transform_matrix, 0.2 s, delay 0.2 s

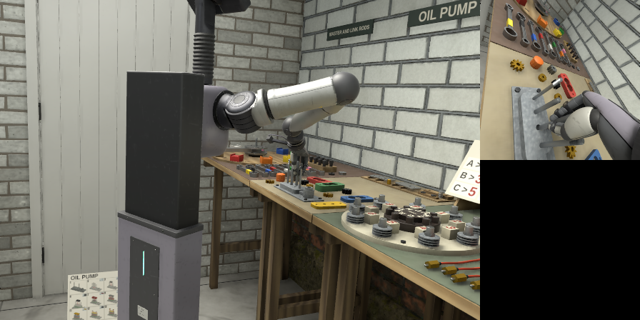R 420 -146 926, 1 1 -100, 99 11 1, 1, tips 13 31 105, 18 43 105, 4 47 105, -10 39 103. Base. Camera -897 -892 1203, 78 60 -16, 62 -79 6
matrix: -0.107 0.994 0.012 0.420 0.994 0.107 0.008 -0.146 0.007 0.012 -1.000 0.926; gripper: 0.001; thumb: 0.013 0.031 0.105; index: 0.018 0.043 0.105; middle: 0.004 0.047 0.105; ring: -0.010 0.039 0.103
base: 0.000 0.000 0.000

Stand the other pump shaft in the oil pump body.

matrix: -0.107 0.994 0.026 0.419 0.994 0.107 0.017 -0.143 0.014 0.027 -1.000 0.906; gripper: 0.000; thumb: 0.014 0.039 0.102; index: 0.017 0.039 0.104; middle: 0.004 0.043 0.104
